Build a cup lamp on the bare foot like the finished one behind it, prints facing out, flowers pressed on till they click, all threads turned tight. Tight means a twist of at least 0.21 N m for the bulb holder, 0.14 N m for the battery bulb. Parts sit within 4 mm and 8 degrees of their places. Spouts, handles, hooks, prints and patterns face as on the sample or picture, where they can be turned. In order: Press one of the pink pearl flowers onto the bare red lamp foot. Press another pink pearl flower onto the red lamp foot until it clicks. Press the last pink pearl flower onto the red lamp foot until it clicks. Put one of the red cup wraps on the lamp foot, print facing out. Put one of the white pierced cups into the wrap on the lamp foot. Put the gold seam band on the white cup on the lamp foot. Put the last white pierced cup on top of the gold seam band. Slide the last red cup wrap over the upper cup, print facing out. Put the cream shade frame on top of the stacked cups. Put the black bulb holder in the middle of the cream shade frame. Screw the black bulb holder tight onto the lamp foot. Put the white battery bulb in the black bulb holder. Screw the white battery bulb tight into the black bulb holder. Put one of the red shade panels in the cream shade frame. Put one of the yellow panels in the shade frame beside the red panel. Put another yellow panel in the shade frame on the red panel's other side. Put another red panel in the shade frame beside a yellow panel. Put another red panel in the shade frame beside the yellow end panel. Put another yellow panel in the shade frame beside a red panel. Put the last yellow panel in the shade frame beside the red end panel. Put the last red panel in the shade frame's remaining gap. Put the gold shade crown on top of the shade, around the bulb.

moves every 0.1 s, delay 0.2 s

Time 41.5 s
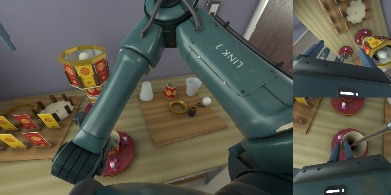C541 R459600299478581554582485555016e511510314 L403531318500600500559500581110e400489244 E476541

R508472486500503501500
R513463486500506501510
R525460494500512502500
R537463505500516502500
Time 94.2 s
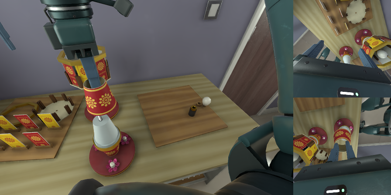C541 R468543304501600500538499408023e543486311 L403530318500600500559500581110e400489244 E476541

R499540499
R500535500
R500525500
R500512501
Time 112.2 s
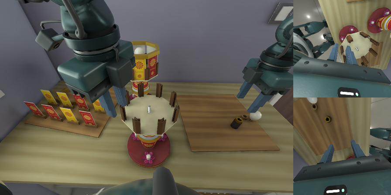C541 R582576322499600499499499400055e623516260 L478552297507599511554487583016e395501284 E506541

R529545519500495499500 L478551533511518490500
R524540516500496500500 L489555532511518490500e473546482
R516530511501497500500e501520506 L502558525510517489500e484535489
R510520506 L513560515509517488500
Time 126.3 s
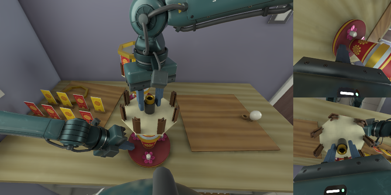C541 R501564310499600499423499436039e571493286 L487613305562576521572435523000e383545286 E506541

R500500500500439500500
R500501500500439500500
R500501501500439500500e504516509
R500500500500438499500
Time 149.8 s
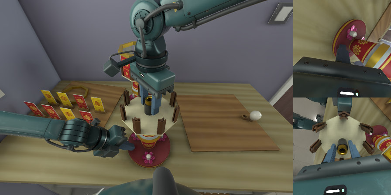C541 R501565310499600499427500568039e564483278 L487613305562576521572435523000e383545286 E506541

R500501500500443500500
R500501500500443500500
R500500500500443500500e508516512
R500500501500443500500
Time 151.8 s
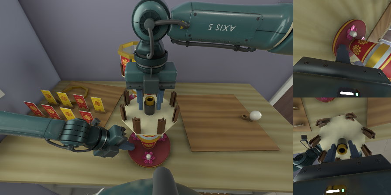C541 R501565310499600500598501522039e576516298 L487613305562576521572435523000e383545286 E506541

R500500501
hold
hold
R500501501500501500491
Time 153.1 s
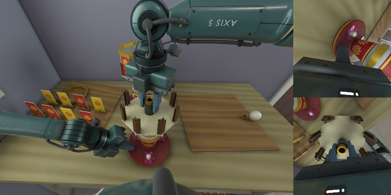C541 R501565310500600499571500430031e575509295 L487613305562576521572435523000e383545286 E506541

R501501500500557500500
R501501500500557500500
R501500500500556500500
R501500500500556500500e495483491
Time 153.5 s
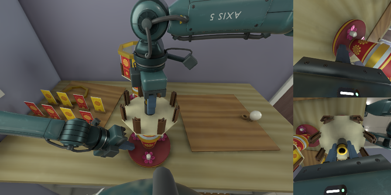C541 R501565310499600499498499400031e574503293 L487613305562576521572435523000e383545286 E506541

R501500499500557500500
R501500499500557500500
R501500499500556500500
R500500499500555500500e492482489
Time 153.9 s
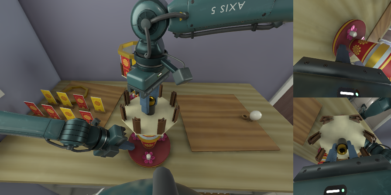C541 R501565310499600499426499433031e573497289 L487613305562576521572435523000e383545286 E506541

R500500499500556500500
R500500499500556500500
R500500499500556500500e489482486
R500500499500556500500
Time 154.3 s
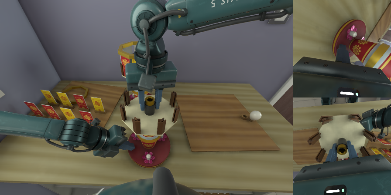C541 R501565310499600499400499506031e569490284 L487613305562576521572435523000e383545286 E506541

R500500499500556500500
R500500499500556500500
R499500499500557500500e483482483
R500500500500546500500
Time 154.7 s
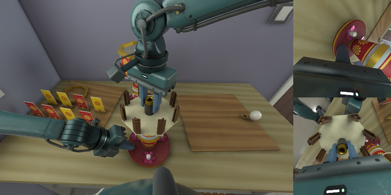C541 R501565310499600500434500576032e564483278 L487613305562576521572435523000e383545286 E506541

R501500500500525500500
R501500500
hold
hold
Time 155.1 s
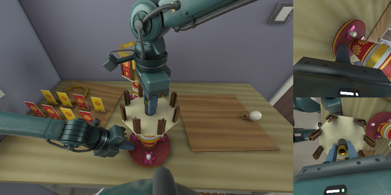C541 R501566310499600500469500595031e561480275 L487613305562576521572435523000e383545286 E506541

L500503500
R501500500500502500500 L500500500
R501500500500503500500
R501500500500505500500
L500500499
hold
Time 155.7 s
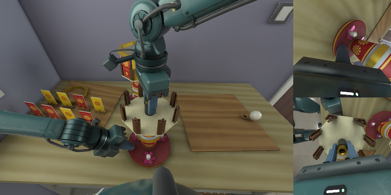C541 R501565310499600500471500596031e560479274 L487613305561576520572435524000e383545286 E506541

hold
hold
R500500500500501500515
hold
hold
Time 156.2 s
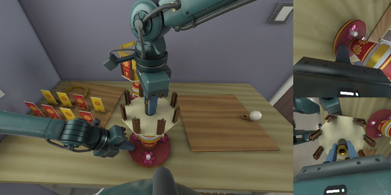C541 R501565310499600500473500596031e560479274 L487613305561576520572435524000e383545286 E506541

hold
R500496500
R500488500
R500478500500501500500
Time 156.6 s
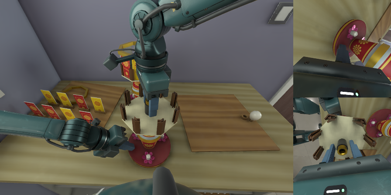C541 R501565310499600500473500596046e560479274 L487613305561576520572435524000e383545286 E506541

R501471500
R509472502500496500500
R523480505499489501500
R538490509499481500518
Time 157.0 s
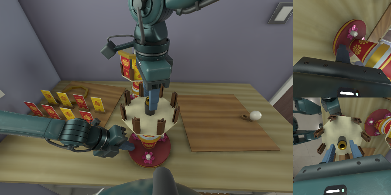C541 R502556310499600500474500596046e563477271 L487613305561576520572435524000e383545286 E506541

R550497513500472500500
R557500514500467500500
R559503514500465500500
R560506515500464500500e546521495
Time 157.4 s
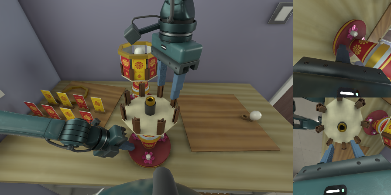C541 R519552314498600499445500583062e582481271 L487613305561576520572435524000e383545286 E506541

R560509515500463499500
R559511515500464499500
R560514515500464500500
R559516514500464500500
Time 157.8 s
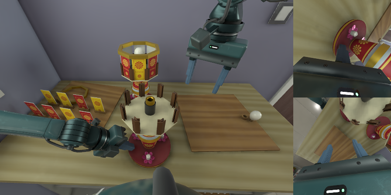C541 R544554321499600499411499545064e600491269 L487613305561576520572435524000e383545286 E506541

R559518514501463500500e529526490
R557520514501464500500e524524491
R557523515501463499500e522525493
R557526514500463499500e519525494
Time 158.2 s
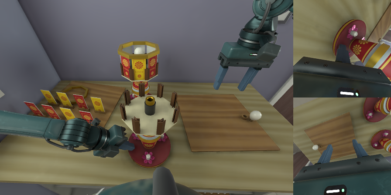C541 R568561327498600499400498495064e613503265 L487613305561576520572435524000e383545286 E506541

R554527513500463500500e515523495
R553528513500463500500
R552530514501464500500
R550533513501464499500
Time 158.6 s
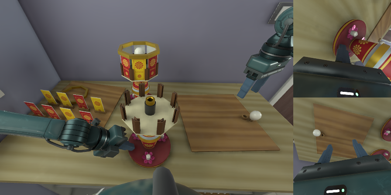C541 R592572333498600499417498445064e620513263 L487613305561576520572435524000e383545286 E506541

R548536512501464499500
R543536511500467500500
R535536509500472500500
R524531507501480500500
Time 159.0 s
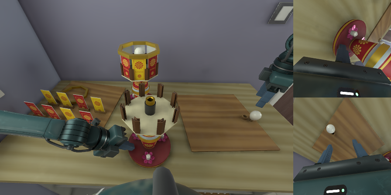C541 R613586338499600499454499411064e622523265 L487613305561576521572435524000e383545286 E506541

R514524504501490499500
R507514502
R502506501
R500501500500500500500
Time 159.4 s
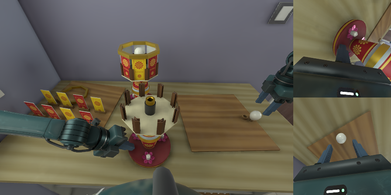C541 R622599341500600500476500403064e622528267 L487613305561576520572435524000e383545286 E506541

hold
R500500500
R500504500500500500488
R500510500
R499517500e498503505
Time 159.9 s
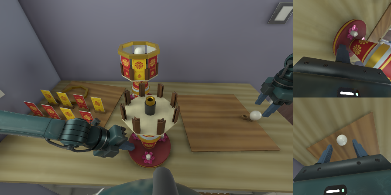C541 R622599341500600500476500403063e622528267 L487613305561576520572435524000e383545286 E506541

R500522501
R500521501
R500518500
R499513500
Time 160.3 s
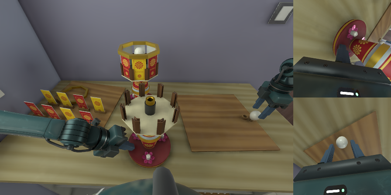C541 R622607341500600500476500403052e621530269 L487613305561576520572435524000e383545286 E506541

hold
hold
hold
R500500500500500500484
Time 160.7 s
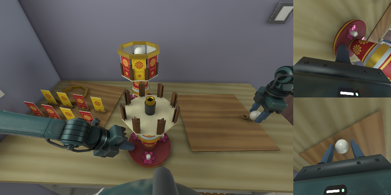C541 R622611341500600500476500403052e621532270 L487613305561576520572435524000e383545286 E506541

hold
hold
hold
R500500500500500500495
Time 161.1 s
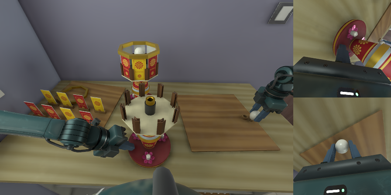C541 R622611341500600500476500403039e621532270 L487613305561576520572435524000e383545286 E506541

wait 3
R500492500
R500484500
R500478500
R499475499500498500500
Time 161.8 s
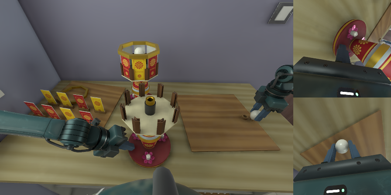C541 R622608341500600500476500403039e621531269 L487613305561576520572435524000e383545286 E506541

R492470497500493500500
R482466496500487500500
R469462493500480500500
R458460490499475500500e500481491
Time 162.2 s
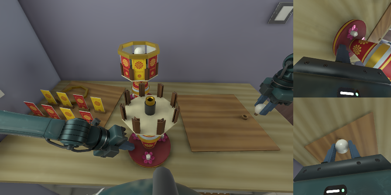C541 R619596340500600500486500401039e623526266 L487613305561576520572435524000e383545286 E506541

R452461488499472500500e498480494
R449464487499471501500e496482498
R447466487500471501500e495484499
R446468487500471500500e492484503
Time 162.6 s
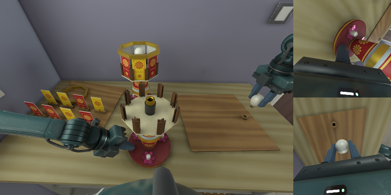C541 R600580335500600500524500403039e622519264 L487613305561576520572435524000e383545286 E506541

R445469487499471500500e489484507
R445471487499471500500e486483510
R445472486499471501500e484483512
R444472486500471501500
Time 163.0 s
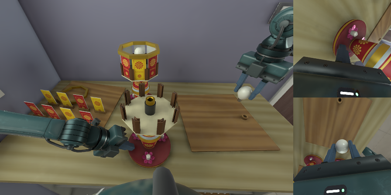C541 R577567329500600500562500422039e618511266 L487613305561576520572435524000e383545286 E506541

R443473486500471500500
R443475487500471500500
R443477487499471501500e472483517
R442477486499471501500
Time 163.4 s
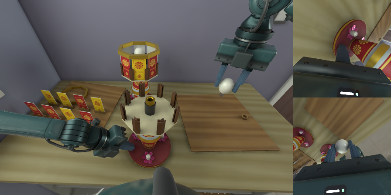C541 R554556323500600500589500454039e609505273 L487613305561576520572435524000e383545286 E506541

R441478486500471500500
R441480485500471500500
R442484485500472501500e461488517
R441487485500472501500e457489516
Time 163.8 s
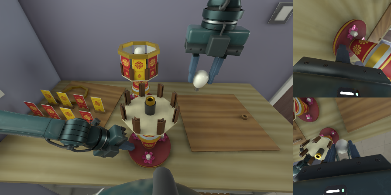C541 R529546317500600500600500495039e594498280 L487613305561576520572435524000e383545286 E506541

R445494487500475500500e459493514
R452501489500479500500e463498513
R468507493500488501500
R482511496
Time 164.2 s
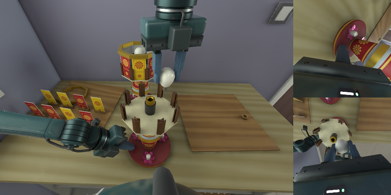C541 R505544311500600499594500533039e577495286 L487613305561576520572435524000e383545286 E506541

R493508498
R498503499500500500500
R500500500
hold
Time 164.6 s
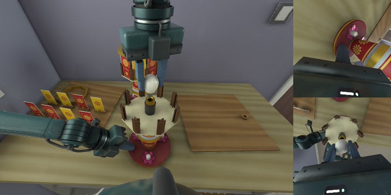C541 R502546310500600499594501535039e574496288 L487613305561576520572435524000e383545286 E506541

hold
R501502500
R501504500
R501505501
R500505501
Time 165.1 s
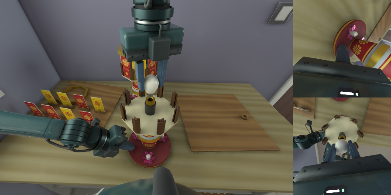C541 R502547310500600499594501535039e574496288 L487613305561576520572435524000e383545286 E506541

R500505500
R500505500
R500504500
R500504500
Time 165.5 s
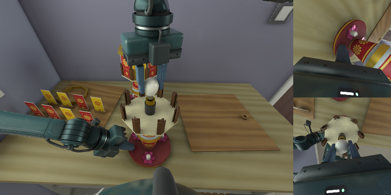C541 R502549310500600499594501535039e574497289 L487613305561576520572435524000e383545286 E506541

hold
R500500501
hold
hold
hold
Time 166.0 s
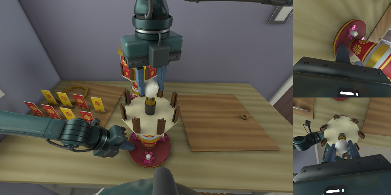C541 R502550310500600499594500535039e574498289 L487613305561576520572435524000e383545286 E506541

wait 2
R500500501501522501504 L500503500
R501500501501545501500 L500505500
R501500501501556501500e497483488 L500506500
R500500501500556500500
R500500501500557500500
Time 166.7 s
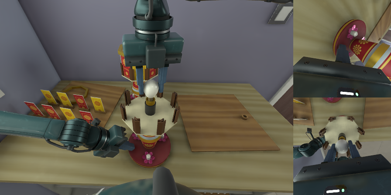C541 R502550310499600500600501495039e574494287 L487613305562576521572435523000e383545286 E506541

R501500501500557500500e494482486
R501500501501556500500
R501500501501557500500
R501500501500557500500e490483484
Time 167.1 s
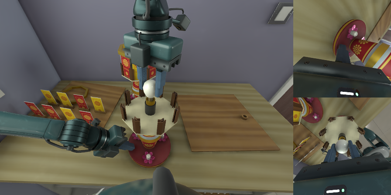C541 R502550310500600500557500418039e571487281 L487613305562576521572434523000e383545286 E506541

R500500501500556500500
R500500501501555499500
R501500501501556499500e486484482
R500500500501556500500
